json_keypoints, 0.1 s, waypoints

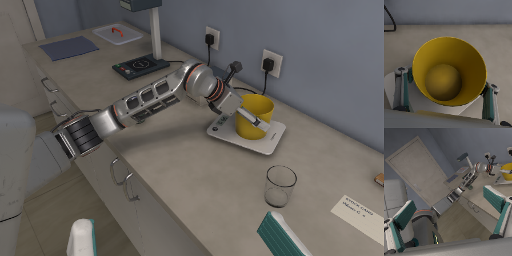R 326 -92 1323, 30 95 -7, 87 -31 -38, 144. L 868 266 983, 72 -26 -64, -34 -94 0, 109. Camera 246 -198 1520, 49 62 -61, 78 -63 -1
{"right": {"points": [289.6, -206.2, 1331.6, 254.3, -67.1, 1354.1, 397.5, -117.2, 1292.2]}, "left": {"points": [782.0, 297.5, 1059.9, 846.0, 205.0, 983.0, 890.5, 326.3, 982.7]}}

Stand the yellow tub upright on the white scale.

{"right": {"points": [289.7, -206.2, 1331.5, 254.3, -67.0, 1354.1, 397.6, -117.2, 1292.2]}, "left": {"points": [781.6, 297.8, 1059.8, 839.5, 188.9, 982.9, 896.6, 342.6, 983.0]}}
